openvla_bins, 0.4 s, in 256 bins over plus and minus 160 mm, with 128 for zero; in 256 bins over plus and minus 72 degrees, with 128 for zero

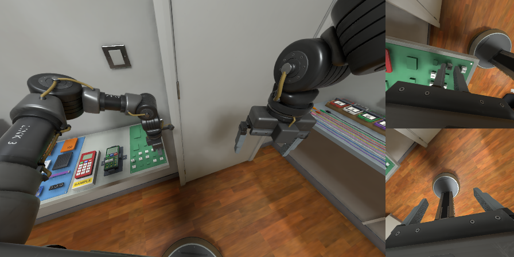R 180 55 340, 0 72 69, 100 5 -5, 110. L -177 120 689, 0 72 69, 34 65 -68, 19. Camera 594, 0 -73 -69

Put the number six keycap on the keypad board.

128 128 128 128 128 128 255 128 130 130 128 128 128 45
